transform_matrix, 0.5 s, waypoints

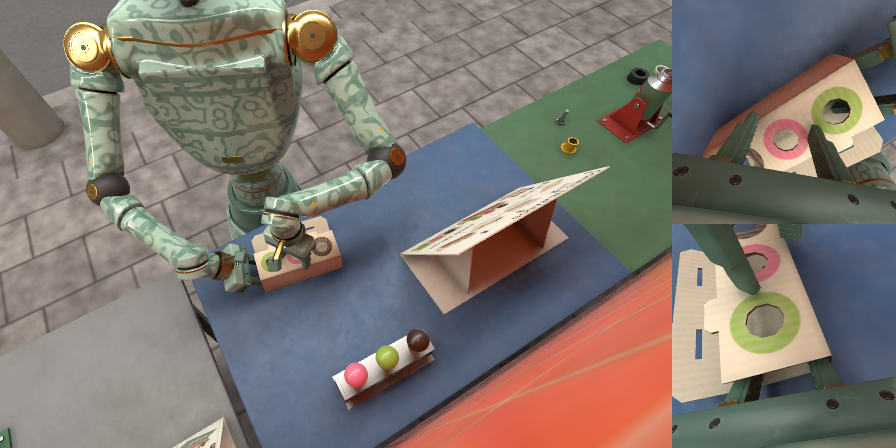R 426 89 18, -15 71 -69, 98 20 0, 44. L 420 164 81, 1 0 -100, -50 -86 0, 58. Base. Camera 858 286 980, -51 -2 -86, 3 100 -3
right matrix: -0.140 0.979 -0.147 0.426 0.677 0.203 0.707 0.089 0.722 0.000 -0.692 0.018; gripper: 0.044
left matrix: 0.863 -0.504 0.013 0.420 -0.504 -0.863 -0.002 0.164 0.013 -0.005 -1.000 0.081; gripper: 0.058
base: 0.000 0.000 0.000

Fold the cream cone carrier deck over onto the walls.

right matrix: -0.157 0.973 -0.168 0.430 0.686 0.230 0.691 0.080 0.711 -0.007 -0.703 0.022; gripper: 0.040
left matrix: 0.862 -0.506 0.006 0.419 -0.506 -0.862 0.000 0.165 0.006 -0.003 -1.000 0.068
